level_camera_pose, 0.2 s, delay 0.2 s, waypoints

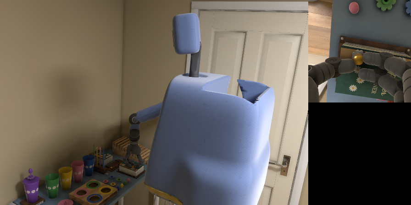R -97 968 1771, 0 100 -1, -92 1 39, 6, tips 0 -17 158, 15 14 160, -15 9 159. Base. Camera 1034, 2 26 97, 100 -6 0
R476742693500600499408501539006t500500500i500500500m500500500 B500500500

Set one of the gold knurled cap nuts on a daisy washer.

R477742692500600499460501592005t500501500i500498499
